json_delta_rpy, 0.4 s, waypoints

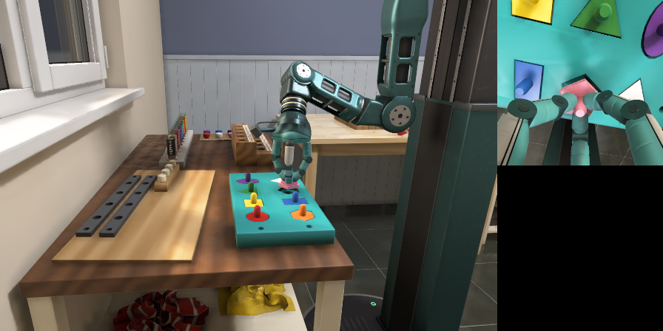R 331 54 872, 1 0 -100, -31 -95 0, 9, tips 0 -13 152, 11 6 152, -11 6 152. Base. Camera 517 827 1154, -10 -95 -31, -99 11 1

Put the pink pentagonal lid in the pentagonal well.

{"arm": {"position": {"x": -0.6, "y": -0.5, "z": -15.0}, "rotation": {"roll": -0.4, "pitch": -0.2, "yaw": 0.0}, "grip": 0.00, "thumb": {"thumb_x": 0.0, "thumb_y": 9.2, "thumb_z": -4.6}, "index": {"index_x": -12.8, "index_y": -7.1, "index_z": -7.6}, "middle": {"middle_x": 11.9, "middle_y": -7.4, "middle_z": -7.6}}, "base": {"forward": 0.1, "left": 0.0, "turn_left": 0.0}}
